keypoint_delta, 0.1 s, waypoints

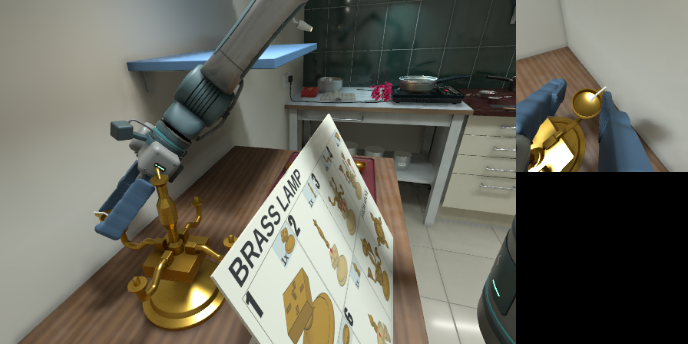R -261 256 385, -68 67 -30, -37 4 93, 56. Base. Camera 412, -2 45 89, 100 5 0

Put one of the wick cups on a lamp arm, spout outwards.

R499496504501501499500501499 B500501500
